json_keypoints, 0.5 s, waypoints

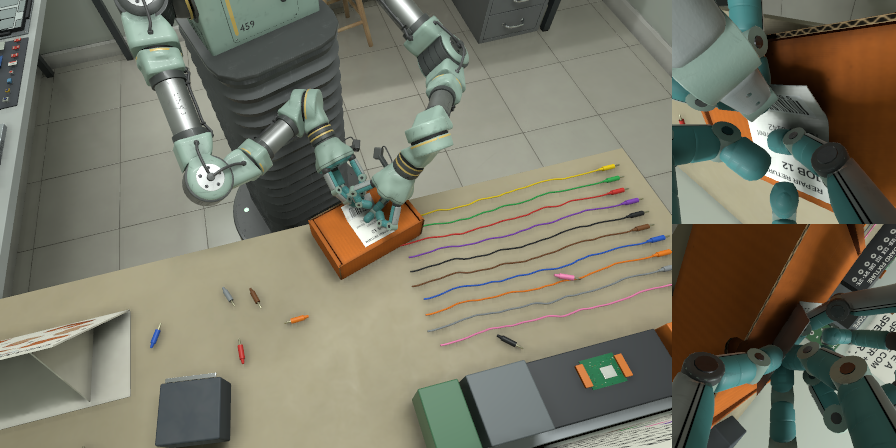R 477 -7 97, 86 -1 -51, 51 0 86, 0, tips 0 -9 144, 5 1 145, -5 1 145. L 523 0 80, -4 -55 -83, -35 79 -51, 13, tips 0 -6 144, 16 -10 108, -16 -9 108. Base. Camera 944 -271 944, -45 20 -87, 51 86 -7
{"right": {"points": [374.3, -6.4, 158.2, 472.2, -7.4, 88.1, 482.5, -7.4, 105.3], "thumb": [0.0, -9.2, 143.7], "index": [5.2, 1.2, 144.7], "middle": [-4.5, 1.1, 144.7]}, "left": {"points": [528.0, 66.3, 180.0, 517.2, 12.7, 71.9, 528.5, -13.1, 88.5], "thumb": [0.0, -5.7, 144.1], "index": [16.0, -9.5, 108.1], "middle": [-16.2, -9.1, 108.1]}, "base": [0.0, 0.0, 0.000]}

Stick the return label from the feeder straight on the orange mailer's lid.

{"right": {"points": [377.8, -7.2, 167.0, 471.7, -7.1, 91.3, 485.6, -7.1, 112.7], "thumb": [0.0, -13.2, 143.9], "index": [9.1, 3.8, 144.4], "middle": [-8.4, 3.6, 144.4]}, "left": {"points": [528.1, 66.9, 169.9, 514.5, 19.5, 58.3, 529.9, -15.6, 80.0], "thumb": [0.0, 22.2, 155.4], "index": [16.1, -9.6, 108.0], "middle": [-16.3, -9.2, 108.1]}, "base": [-0.1, 0.0, 0.000]}
